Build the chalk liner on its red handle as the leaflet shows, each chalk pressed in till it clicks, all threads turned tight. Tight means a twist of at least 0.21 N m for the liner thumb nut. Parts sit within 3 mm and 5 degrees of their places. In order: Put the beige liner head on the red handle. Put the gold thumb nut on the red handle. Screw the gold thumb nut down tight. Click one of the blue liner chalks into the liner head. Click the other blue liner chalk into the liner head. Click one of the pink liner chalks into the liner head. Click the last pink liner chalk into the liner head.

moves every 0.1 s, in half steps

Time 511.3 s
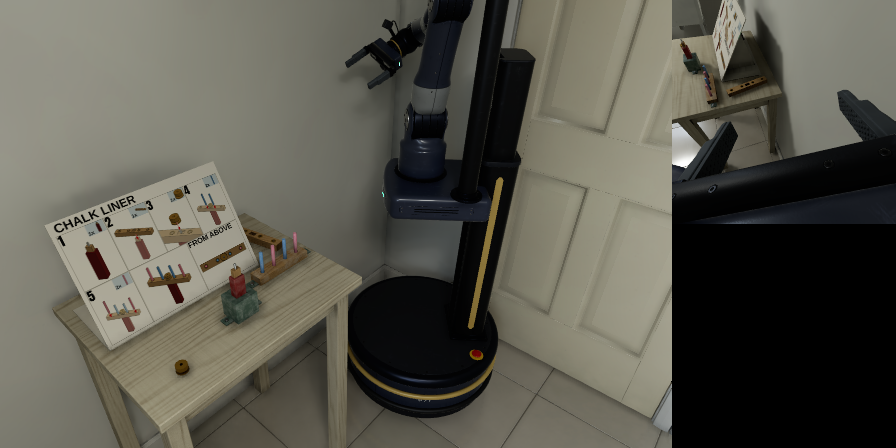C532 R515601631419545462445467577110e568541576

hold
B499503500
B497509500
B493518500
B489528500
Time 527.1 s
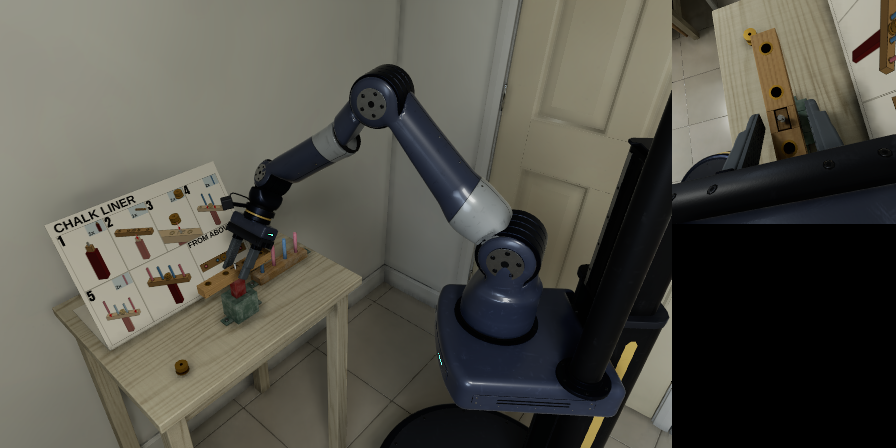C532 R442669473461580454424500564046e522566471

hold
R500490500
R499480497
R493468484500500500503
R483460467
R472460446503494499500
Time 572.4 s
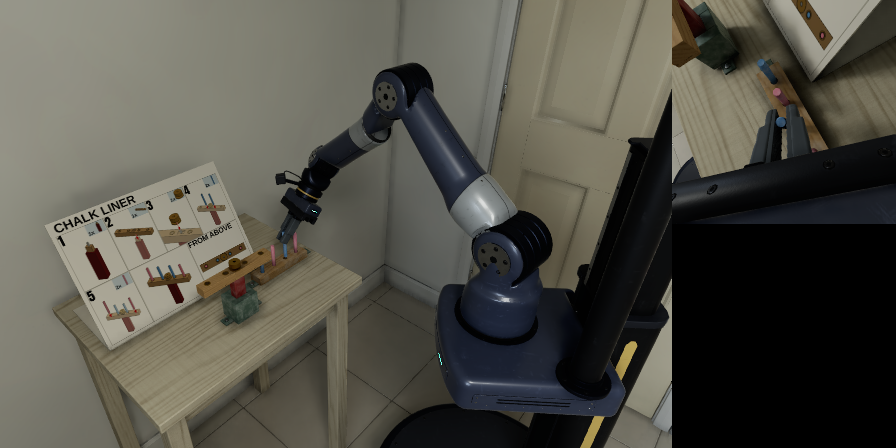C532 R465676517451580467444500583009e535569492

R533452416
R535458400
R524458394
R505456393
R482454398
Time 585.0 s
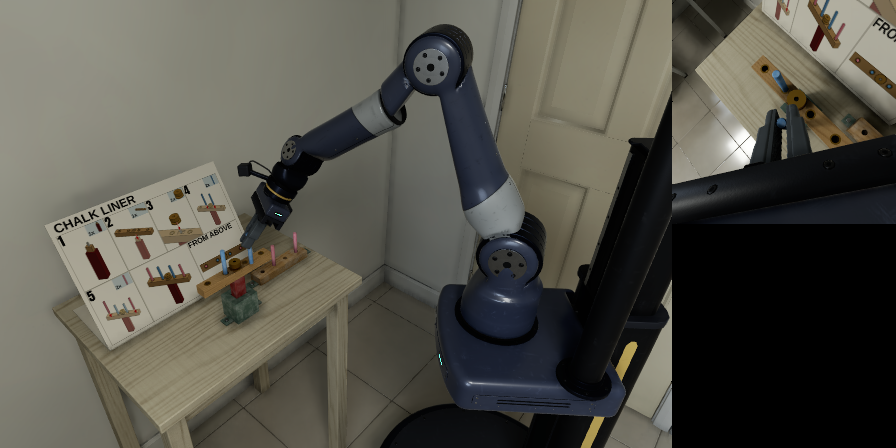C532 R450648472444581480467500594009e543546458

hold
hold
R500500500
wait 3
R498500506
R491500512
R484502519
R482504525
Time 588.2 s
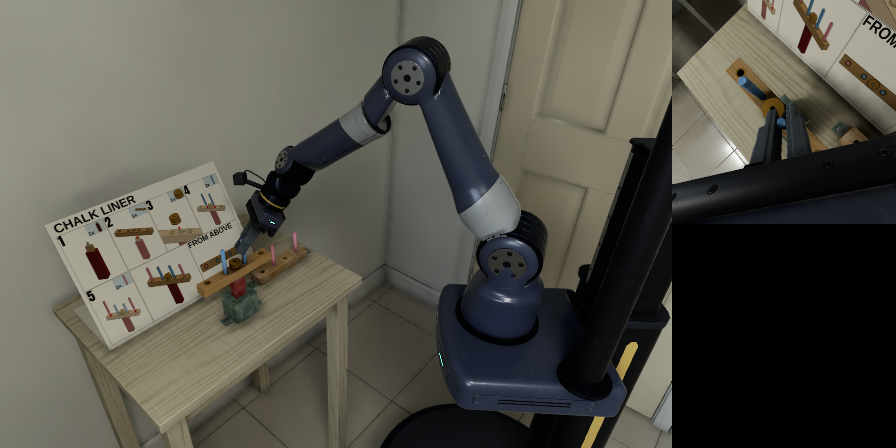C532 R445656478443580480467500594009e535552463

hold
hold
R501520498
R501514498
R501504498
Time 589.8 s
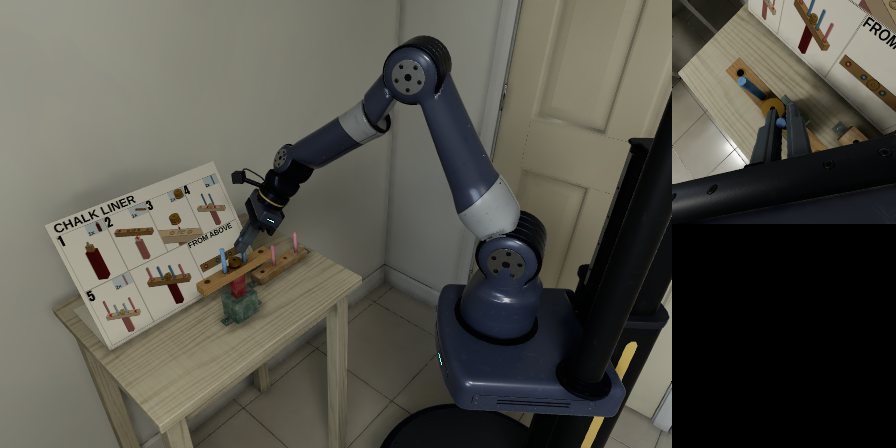C532 R445656478444580480467500594009e536552463

R502506501500500500513
R502504501
hold
hold
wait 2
R502490501
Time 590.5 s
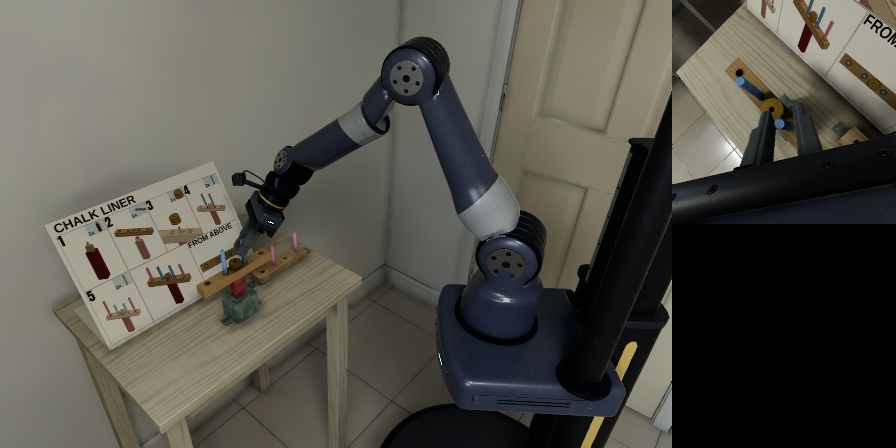C532 R445656478444580480467500594022e535552463

R506478502
R513464511500502500500
R519454522500504500503
R527452545500510500500
R534458567500514500500
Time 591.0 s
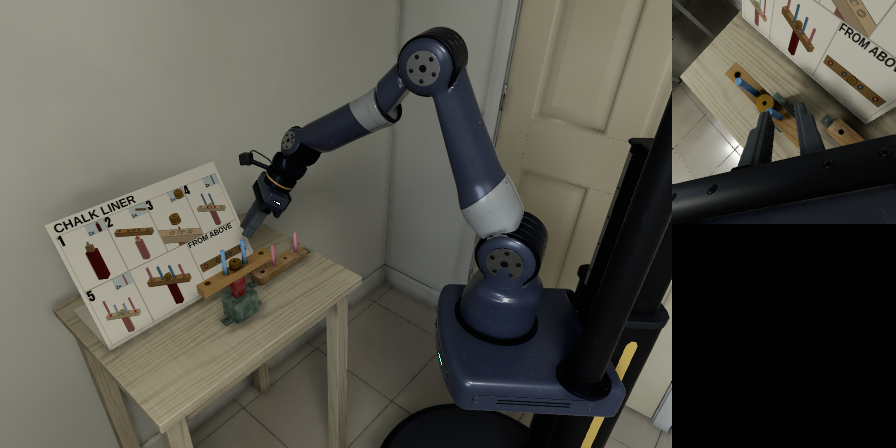C532 R450646486443580483472500596025e542548463

R539470586500518500500
R544484597500522500500
R546496602500524500500
R545508599500524500500
R540530591500524500500
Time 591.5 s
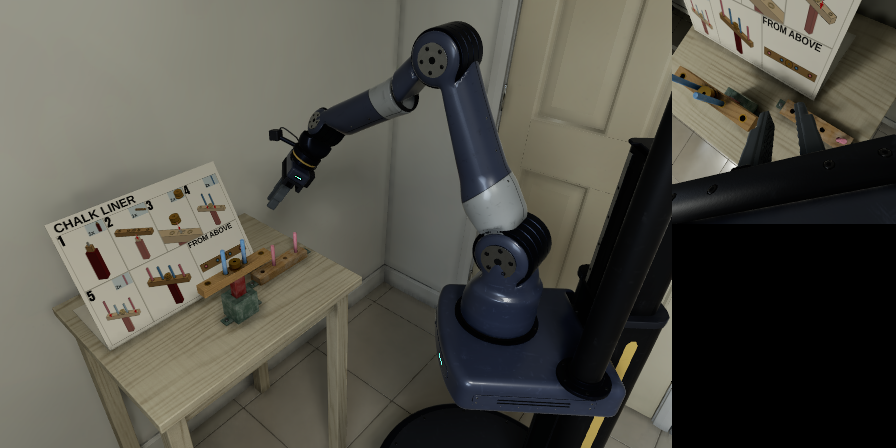C532 R461644512440580495492500600025e549547469

R536552578500524500500
R528576565502522501500
R523588552502522501500
R520592542501522498500
R518584535500520500500
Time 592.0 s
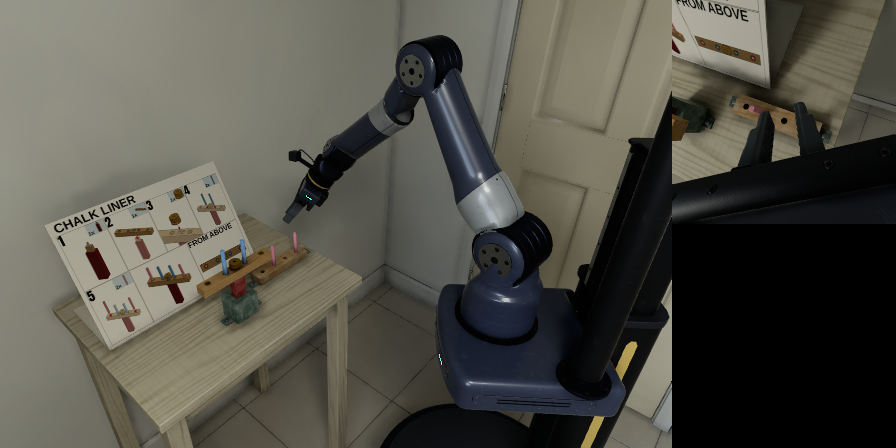C532 R468666527441580507513501599025e543555481

R513562527502514501500
R509538516502508501500
R504516506500504500500
hold
hold
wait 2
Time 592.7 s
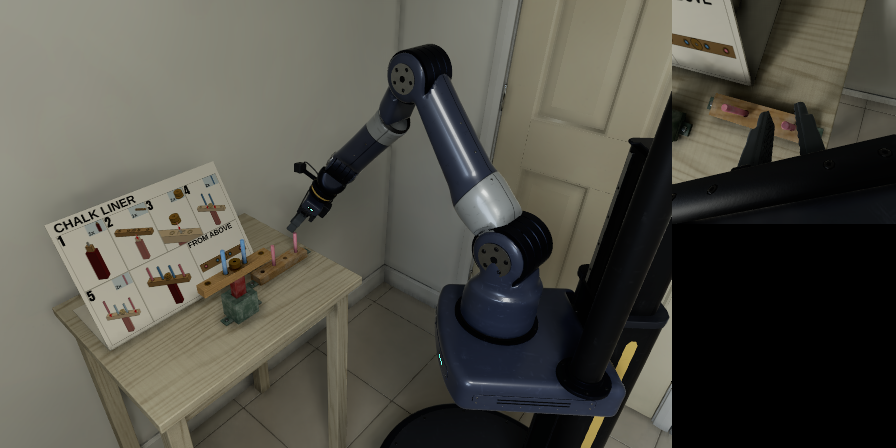C532 R470674530441580511519500598025e540560486

hold
R501498498
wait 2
R501506498
R499516497
R499528497
R500536496
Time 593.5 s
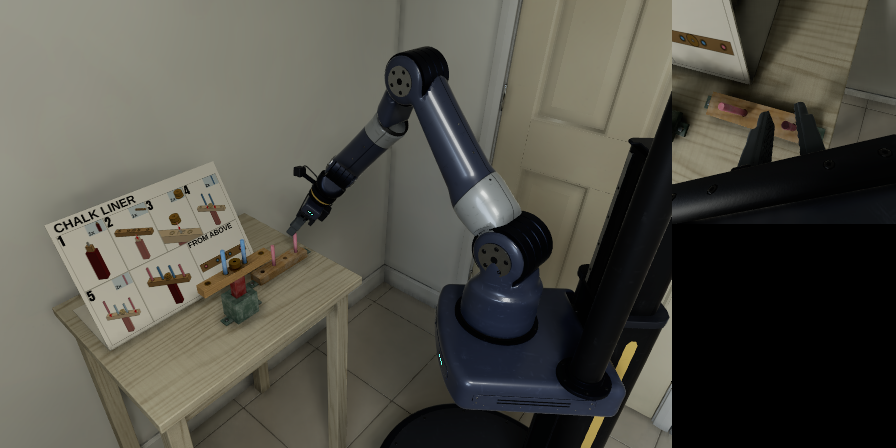C532 R469677530441580511519501598025e539562487

R500538496
R499534497
R500522500
R502510501
R503504499
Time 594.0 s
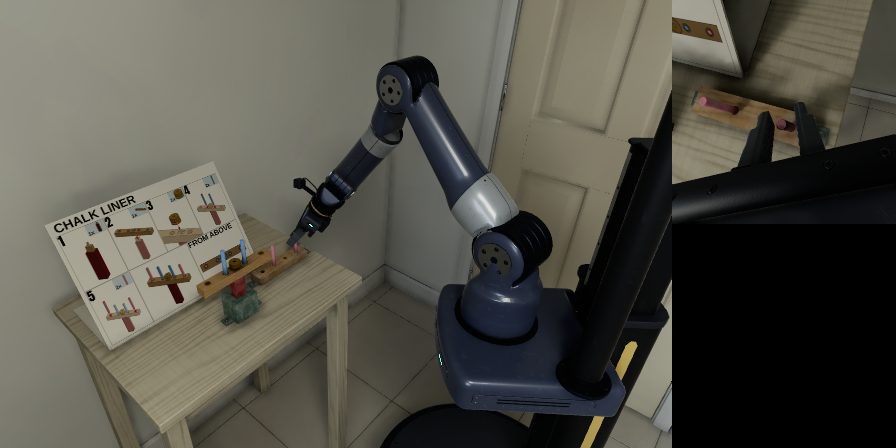C532 R469685530441580511519500598025e536566490

hold
hold
R500498500500500500475
hold
hold
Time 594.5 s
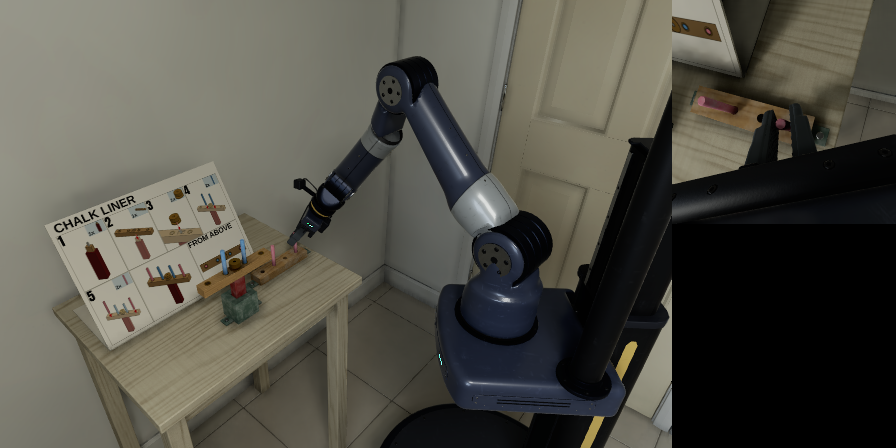C532 R469685530441580511519500598015e535567490

hold
hold
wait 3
R503492499
R501482498
R501464496
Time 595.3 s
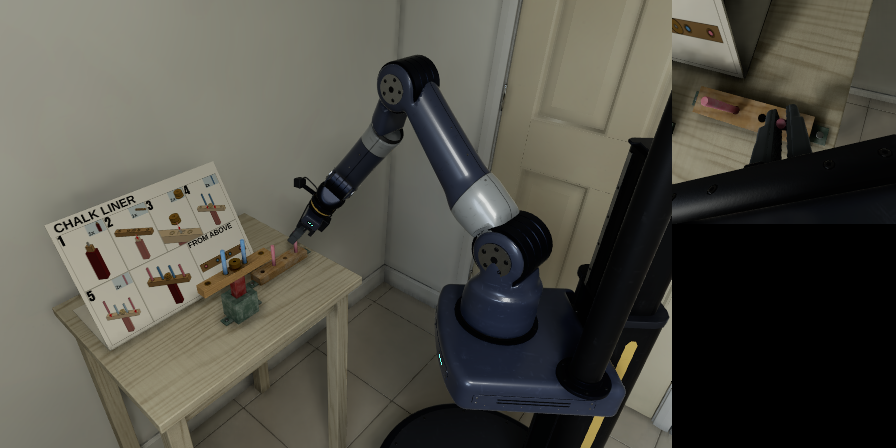C532 R469683530441580511519500598009e536565490

R502446490500498500500
R504424474500496500500
R503410458500494500500
R505400444500492500500
R505400433500492500500
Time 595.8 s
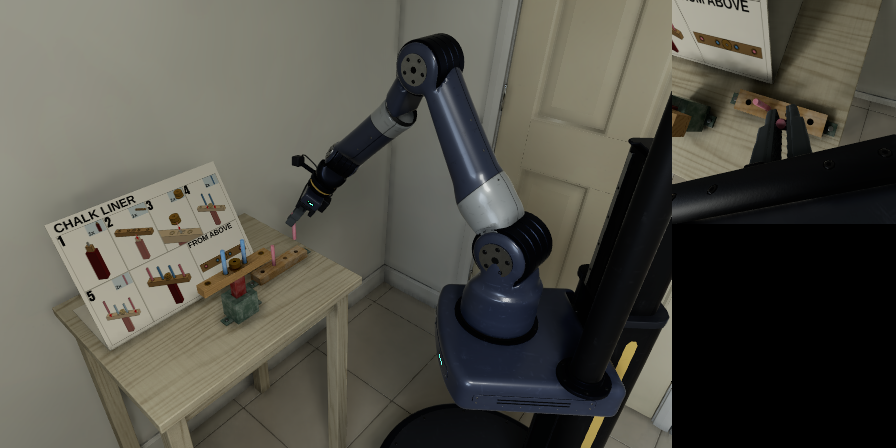C532 R470663521441580509515500599009e545552477

R499406425500490500500
R493420418500490500500
R481440407500490500500
R467462397500488500500
R457482391498488499500
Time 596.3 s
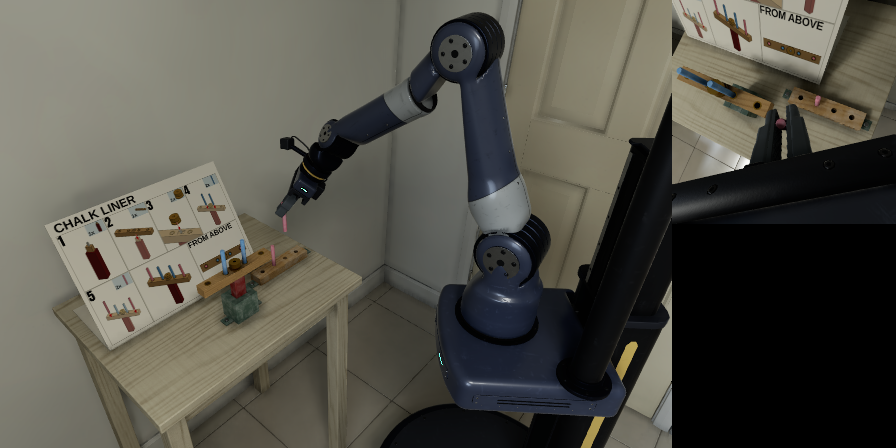C532 R465644497440580504505499600009e555542459

R450496390498490499500
R440504395500490500500
R433510401499490502500
R426516413499490502500
R426518426500492500500
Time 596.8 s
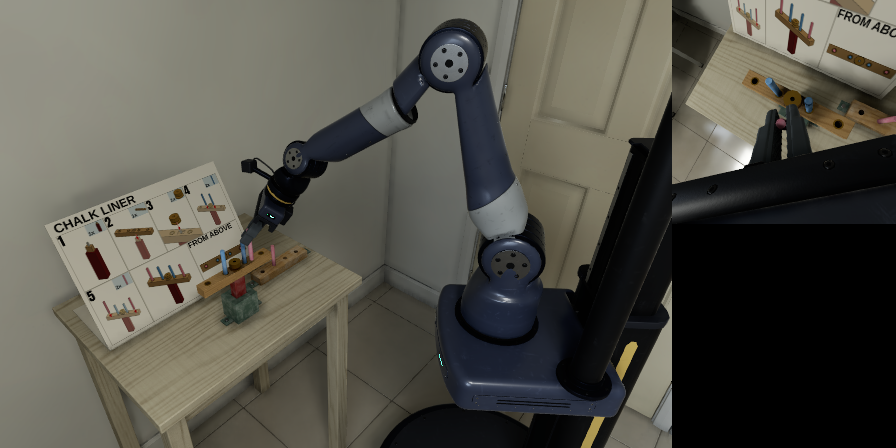C532 R449645470440580498496500600009e546544452

R439516446500494500500
R459510467499496502500
R482502486
hold
R501498503
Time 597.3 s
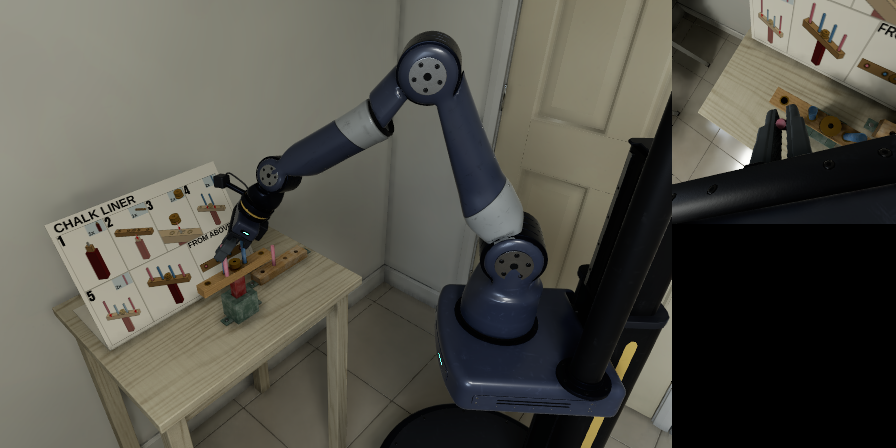C532 R439648461440580496493500600009e539548450

hold
hold
hold
hold
R503498503
hold
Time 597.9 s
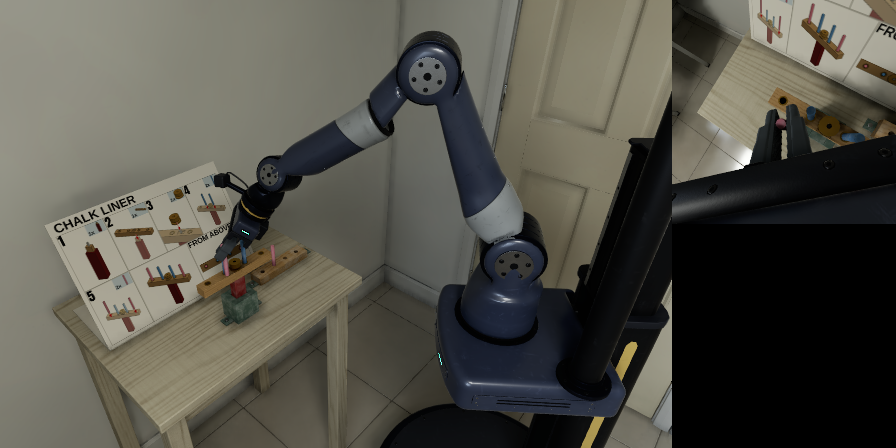C532 R439648462440580496493500600009e539548450

hold
hold
R494500498
R484500496
R468502494
R460504493500498500500
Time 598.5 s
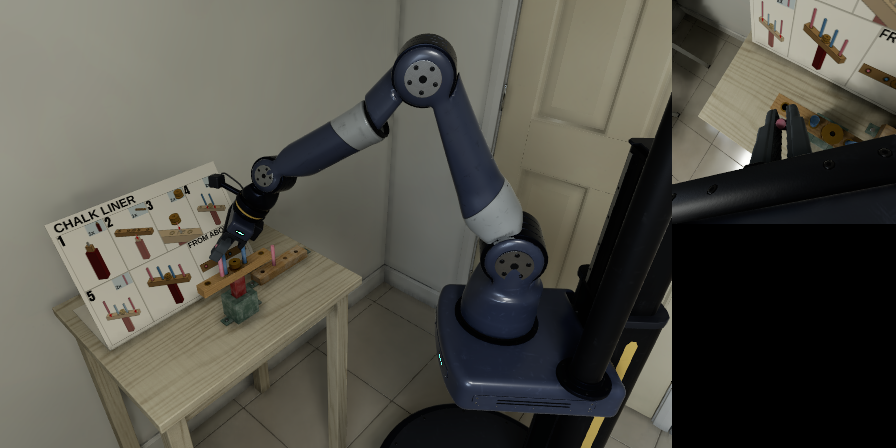C532 R435648461440580496493500600009e536549450

R462506494
R468508494
R483510495
R494512498
R500514500
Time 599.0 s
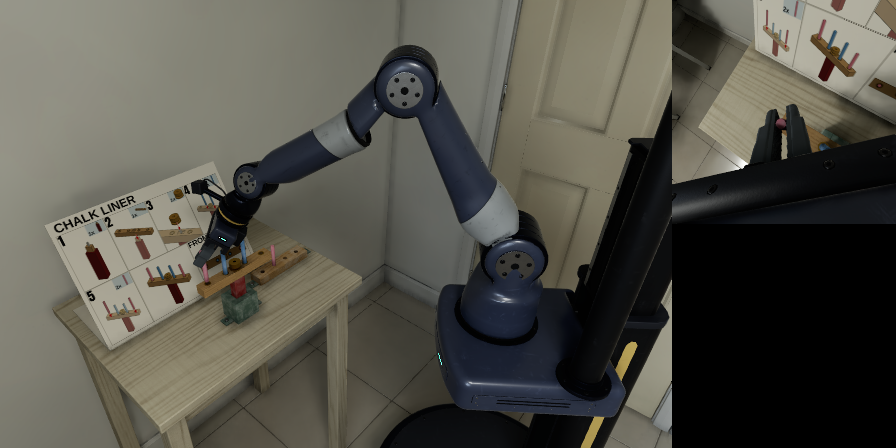C532 R428651459440580496492500600009e530553450

R502516501
R502512501
R502506501
R502502501
hold
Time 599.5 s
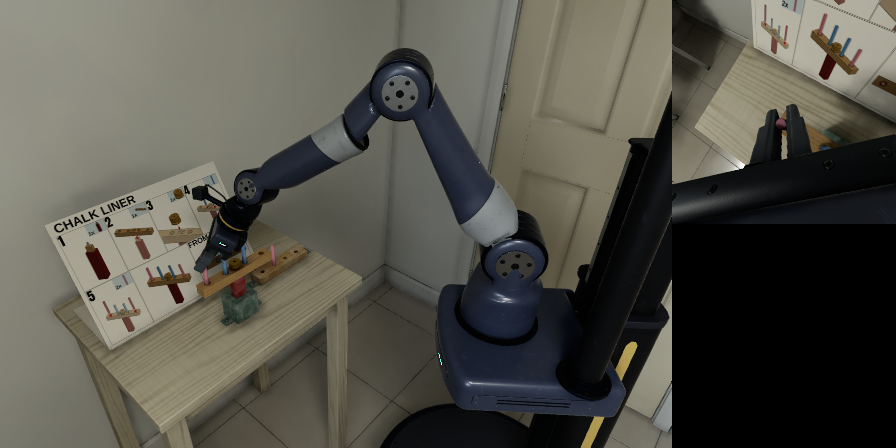C532 R428654459440580495492500600009e529554451

hold
hold
R502502501
R502506501
R502512501
R502516501
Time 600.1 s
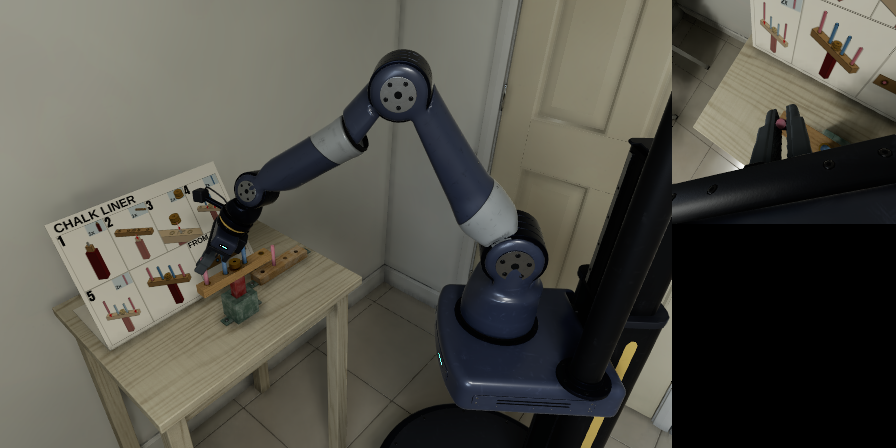C532 R428656459440580496492500600009e528555451

R502518501
R504518501
R504520501
R504522501
hold
hold
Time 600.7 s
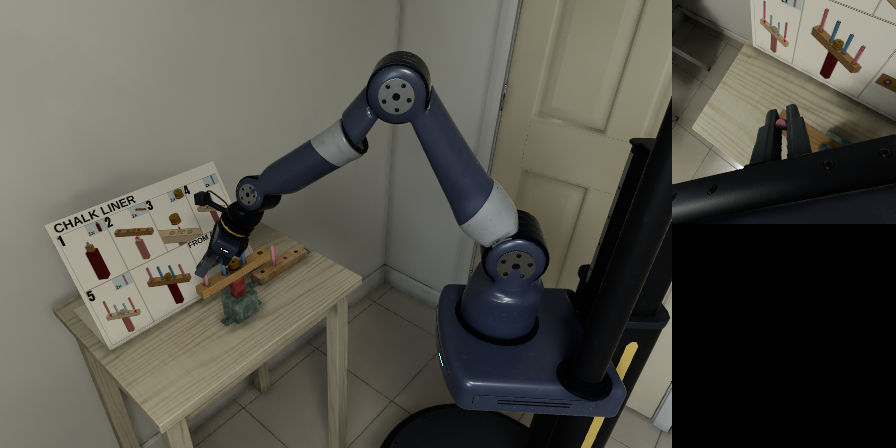C532 R428657459439579495492500600009e527555451

R504516501
R504510501
R503500503
R503492503
R503488503
R500486500
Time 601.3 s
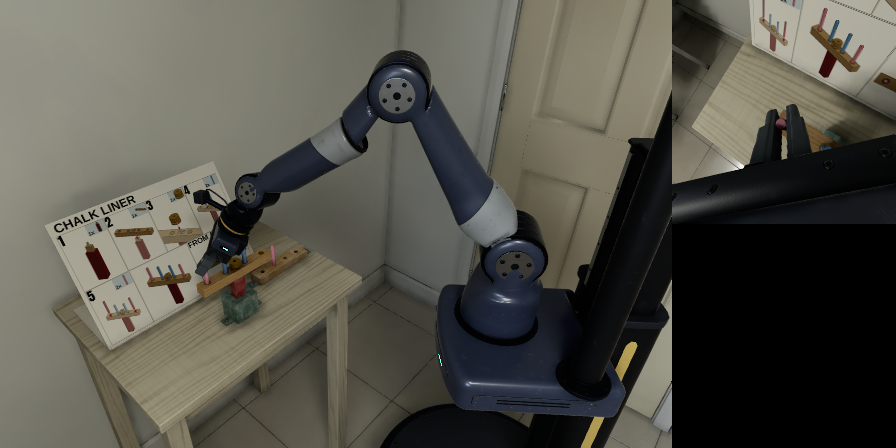C532 R428656460440580495492500600009e528555451

hold
hold
hold
R502500501
R502504501
R502508501
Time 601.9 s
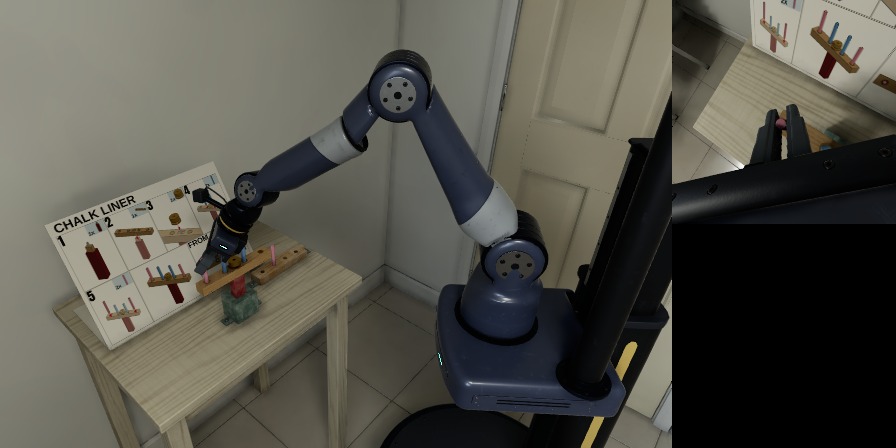C532 R428656459440580495492500600009e528555451

R504508501500500500513
hold
hold
hold
hold
hold
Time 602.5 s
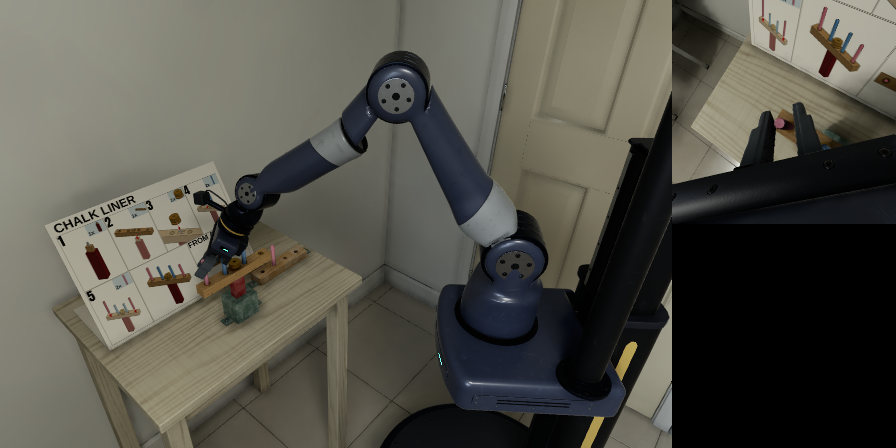C532 R428657460440580495492500600022e527555451

R503490499
R506478502500500500503
R513462511
R522452526
R532452549
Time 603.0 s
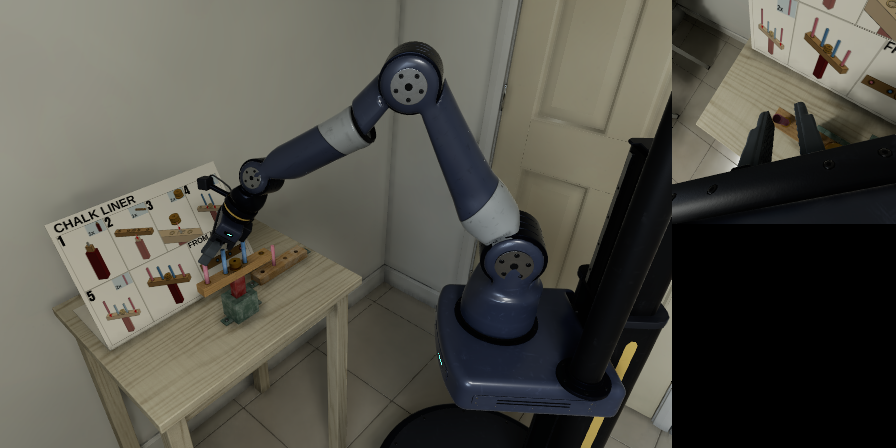C532 R431648463440580495492500600025e532552451

R540460574
R548472592
R549484599
R552494604
R551506601
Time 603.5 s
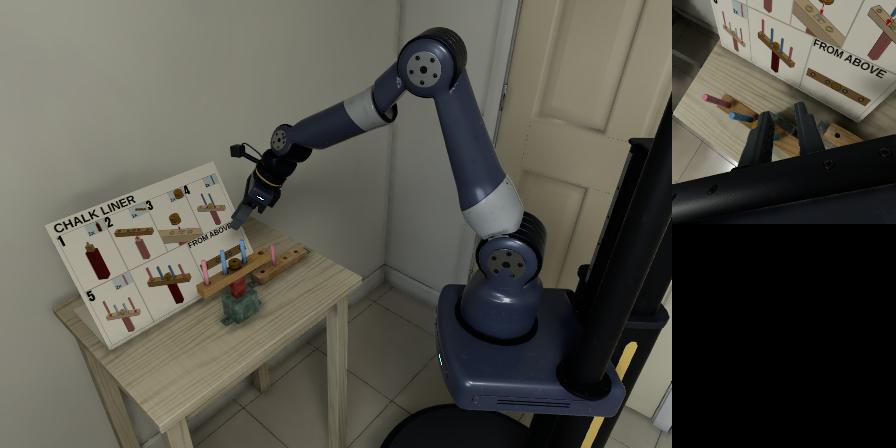C532 R444643489440580495492500600025e541548460

R547526594501500498500
R542546585
R535570570
R529586557
R524592548
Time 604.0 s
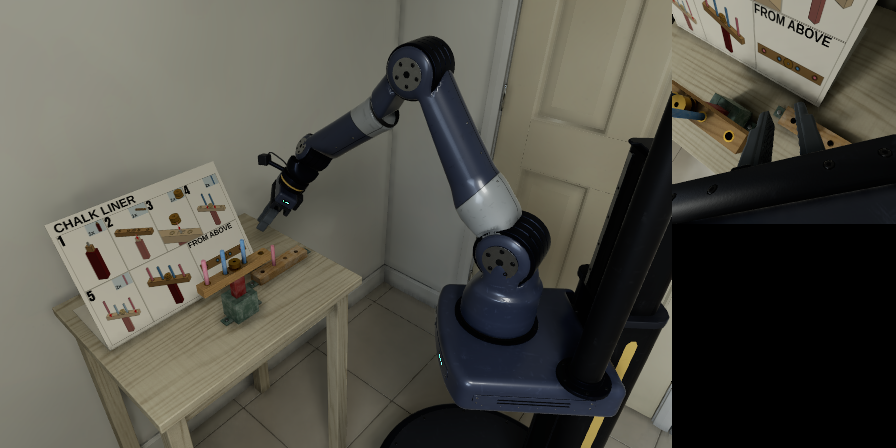C532 R454661509441581495492500600025e539554473

R520586542
R516564530
R512540520
R506518507
hold
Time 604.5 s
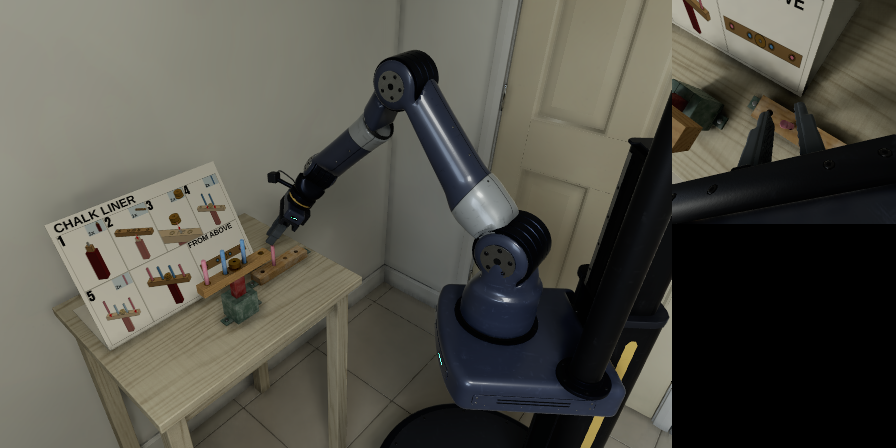C532 R457674515441581496492500600025e534562482

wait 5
R501498498
hold
hold
hold
R501506498
R499516497
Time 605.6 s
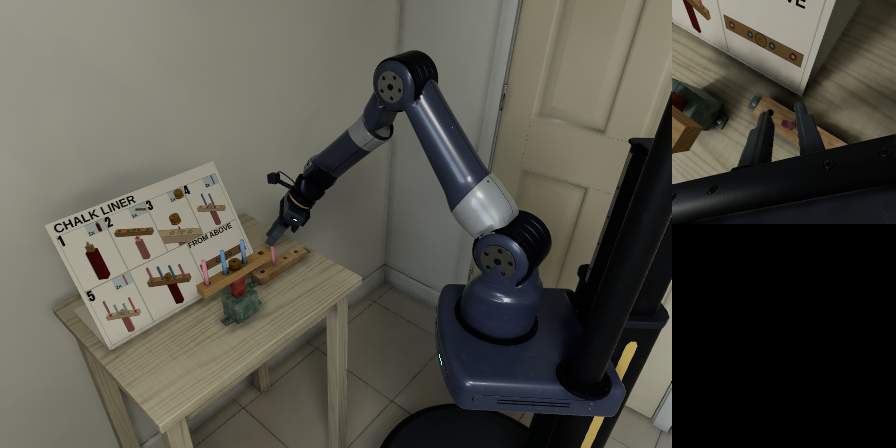C532 R456675515441581496492500600025e534562482

R500528496
R500536496
R499538497498500499500
R499534497
R501522498
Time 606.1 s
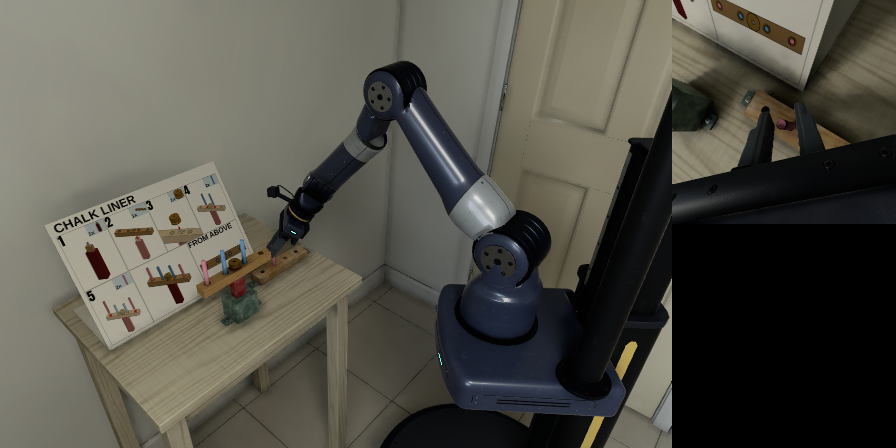C532 R456684514441581495492501600025e529568485

R501512498
hold
hold
hold
R502498501500500500475
hold
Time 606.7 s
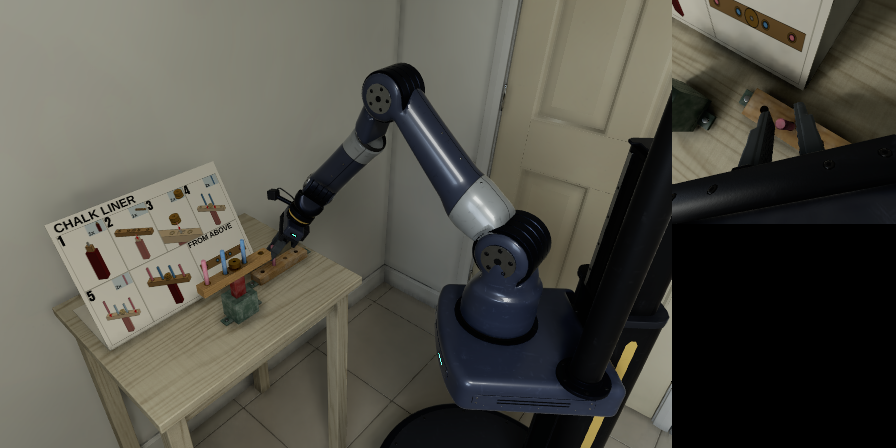C532 R456685514441581495492500600024e529569485

hold
hold
hold
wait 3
R501492498
R501484498
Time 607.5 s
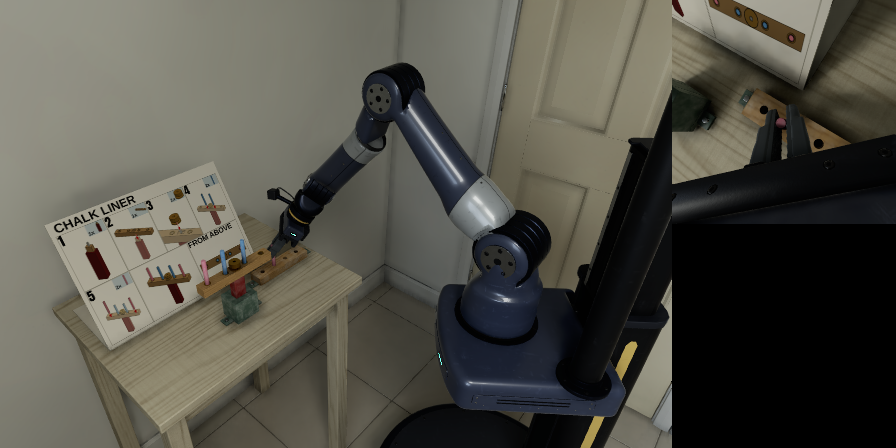C532 R456685514441581495492501600009e529568485

R501466498
R501448496
R503424488500494500500
R504408478500490500500
R503396469500486500500
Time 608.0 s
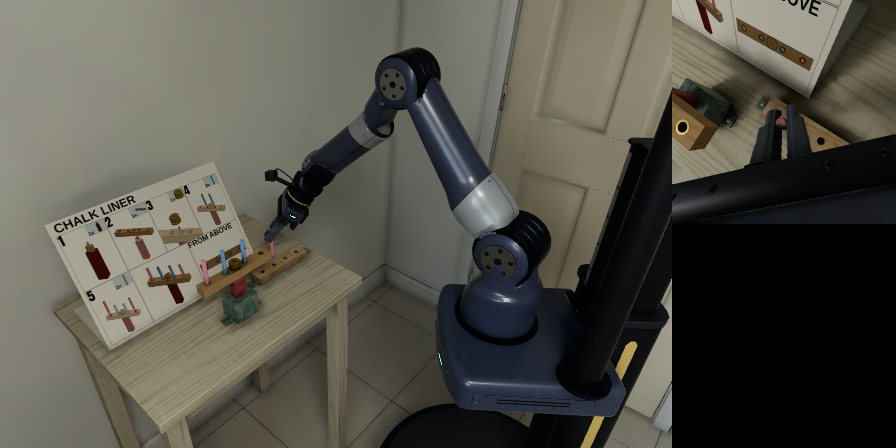C532 R456668512442581493489500599009e536559479

R505396459500484500500
R506412440500482500500
R507436421500482500500
R506464408500482500500
R508484402500484500500
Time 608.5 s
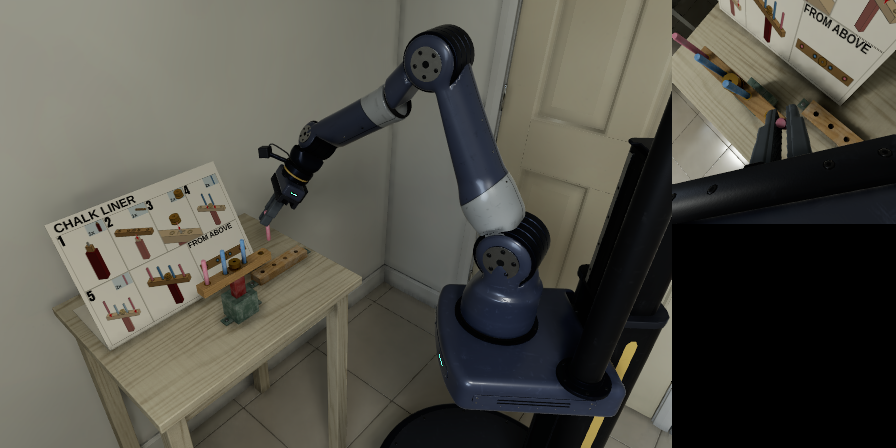C532 R457648494443581485473500596009e546547466

R507496421498488499500
R506498451498492499500
R502500477
hold
hold
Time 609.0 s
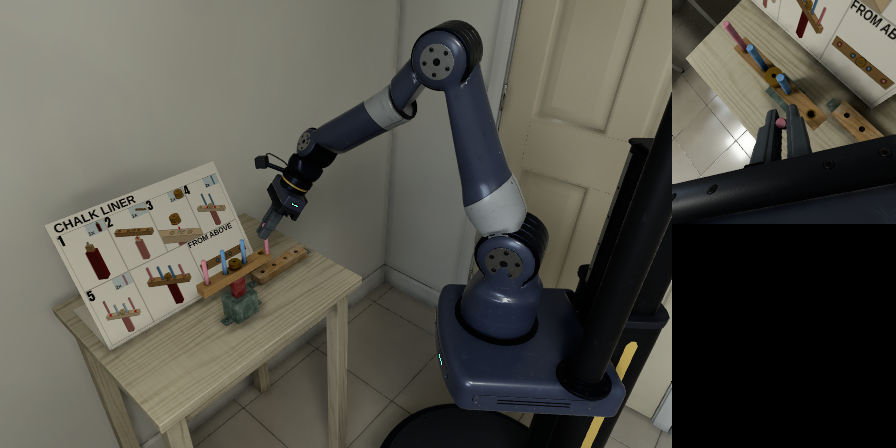C532 R458648481445581481467500594009e547545461

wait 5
R502500501
hold
hold
hold
R498498506
R491500512
R484502519
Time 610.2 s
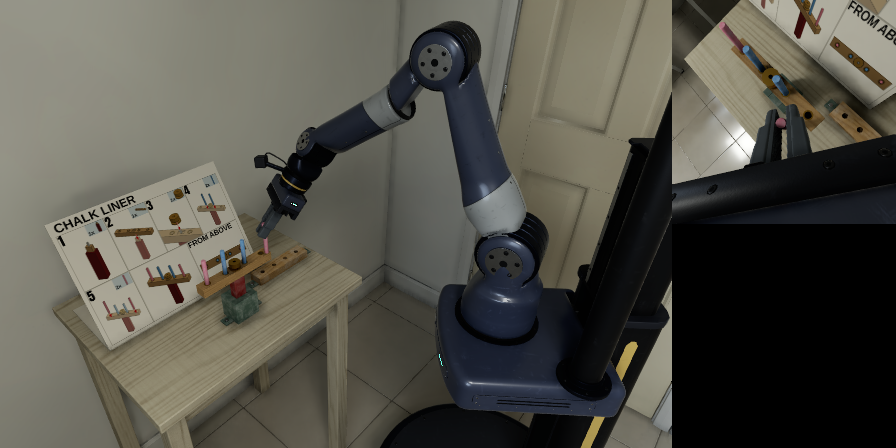C532 R457648483445581481467500594009e546546462

R480504524
R483506521
R488510515
R493512508
R499514504
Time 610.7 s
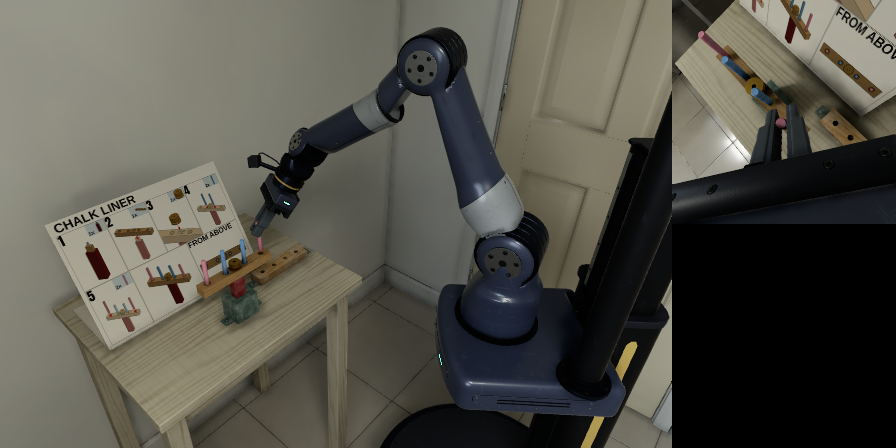C532 R453651487445581480467501594009e542549465

R502514501
R503514499
R501510498
hold
R502500501
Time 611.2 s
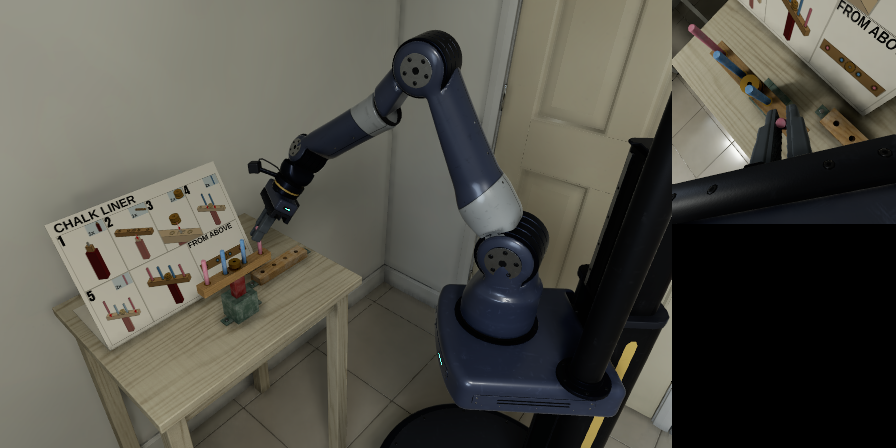C532 R453654487445581481467500594009e540550466

R502500501
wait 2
R500502500
R502506501
R503512499
R503516499
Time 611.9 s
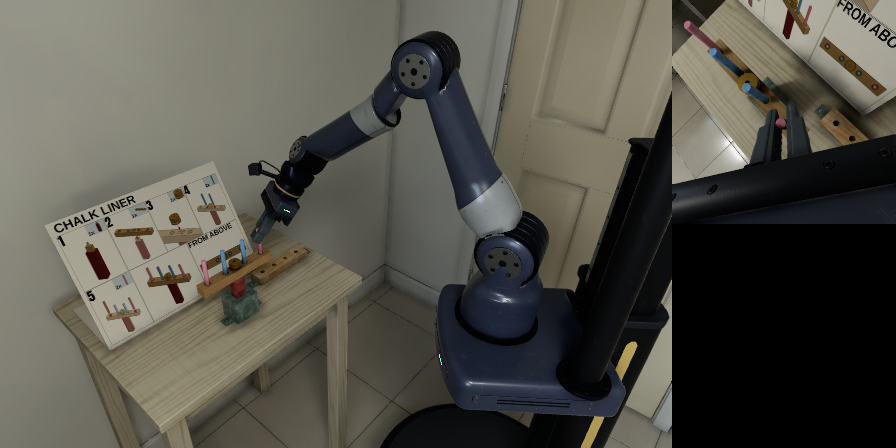C532 R453655487445581481467500594009e540551467

R500518500
R500518500
R501520498
R499520497
R499520497
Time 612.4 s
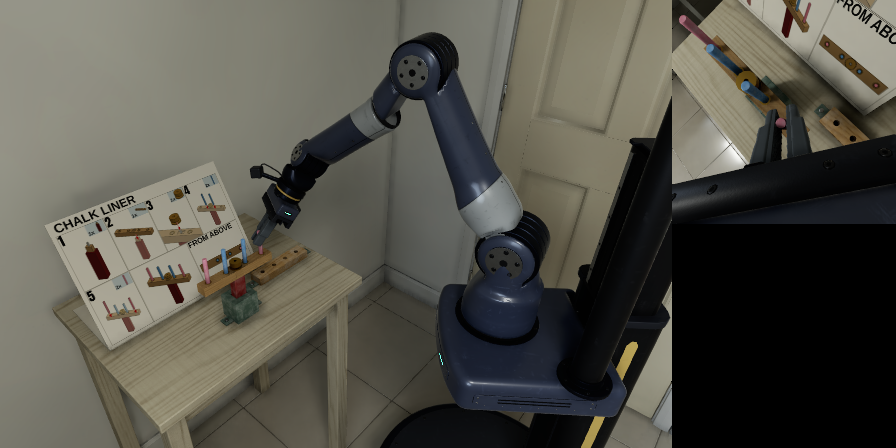C532 R453657488444581481467500595009e539551468

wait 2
R499516497
R499510497
R499500497
R499492497
R499488497
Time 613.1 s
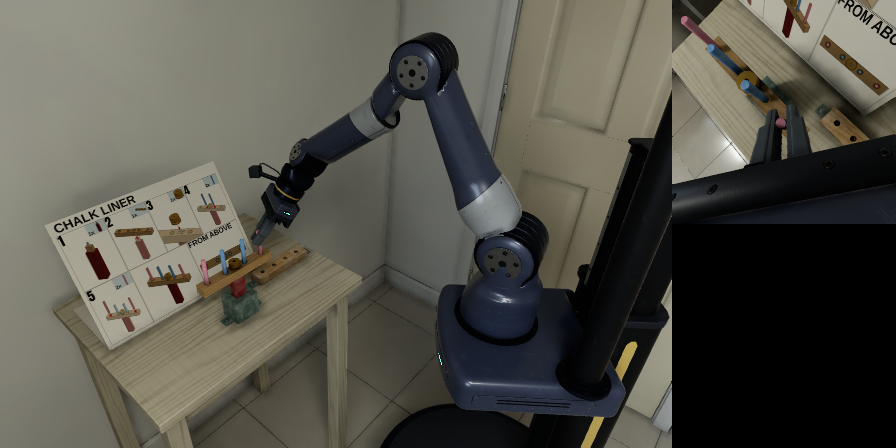C532 R453656487445581481467500594009e539551467

R500486500
R502490501
hold
hold
R502500501
R502504501
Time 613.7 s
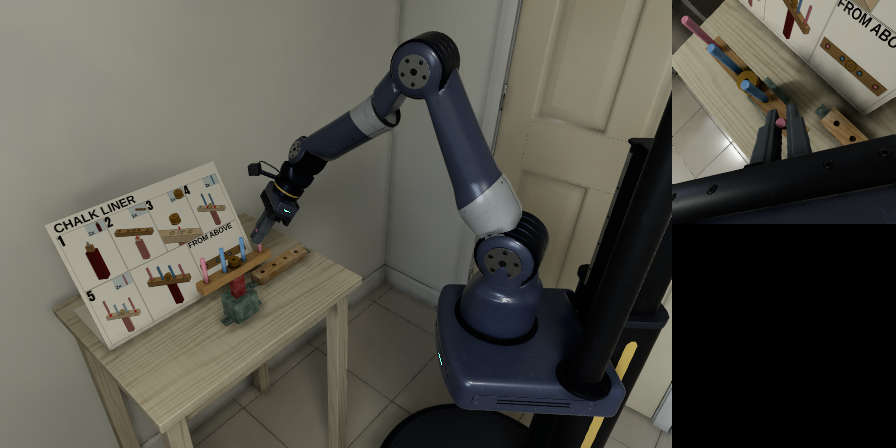C532 R453655487445581481467500594009e540551467

R502508501
R502508501499500502513
hold
hold
hold
